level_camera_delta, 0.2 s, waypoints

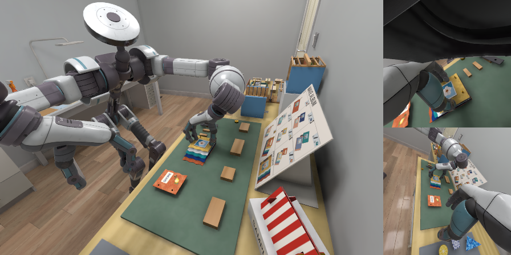R -227 282 282, -1 100 0, 84 1 55, 77, tips 21 9 153, 30 107 155, 6 107 154. L 15 452 613, 0 100 0, 87 0 -49, 64, tips 22 -16 153, 30 -94 154, 5 -106 155. Camera 506, -4 53 85, 100 7 0

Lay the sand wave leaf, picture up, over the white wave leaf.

R500500500500500500501t500500500i500500500m500500500 L500500500500500500485t500489499i500501500m500508499
